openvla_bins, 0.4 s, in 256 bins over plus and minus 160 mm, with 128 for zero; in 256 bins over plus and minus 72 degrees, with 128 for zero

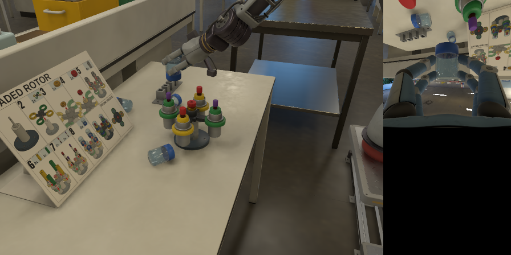R -54 -200 1023, -64 23 73, -62 42 -67, 39, tips 19 -27 146, 18 28 146, -18 28 146, -18 -28 146. Base. Camera 601, 0 -85 -52

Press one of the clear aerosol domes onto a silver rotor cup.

128 128 128 128 128 128 50 128 128 128 128 128 128 128 128 128 128 128 128 129 173 128
